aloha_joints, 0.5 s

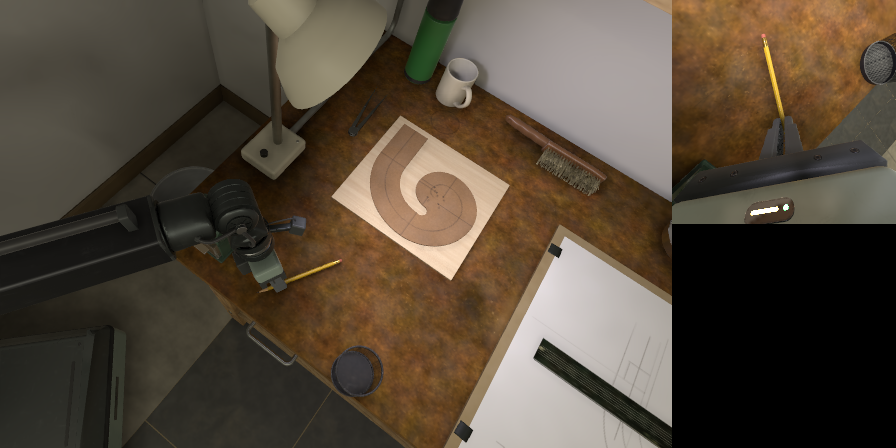R joints -13 273 -15 -81 -3, 876 121 21, 21 -21 -96, 26 -93 26, 6. Torso joints 666. Camera 877 -96 809, 16 38 -91, 98 -16 10
[-0.221, 0.273, -0.255, -1.414, -0.048, 0.05, 0.666]

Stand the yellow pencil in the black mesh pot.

[-0.305, 0.301, -0.709, -1.495, -0.235, 0.00, 0.666]
